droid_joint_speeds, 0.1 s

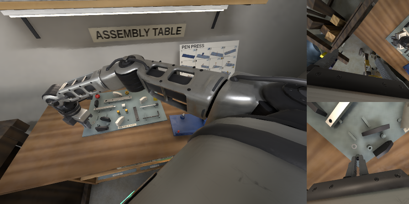R joints 82 -8 -107 49 -85 73 112, 506 54 889, 0 0 -100, -82 -57 1, 9. L joints -26 133 36 81 128 -97 17, 436 363 1250, 0 0 -100, 0 -100 0, 110. Torso joints 475. Base. Head -38 48. Camera 102 -49 1346, 53 -41 -74, -62 -79 0

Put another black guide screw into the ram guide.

[0.01, 0.01, 0.00, 0.01, 0.00, 0.01, 0.01, 1.00, 0.00, 0.00, 0.00, 0.00, 0.00, 0.00, 0.00, 0.00, 0.000, 0.000, 0.000, 0.00, 0.00, 0.00]
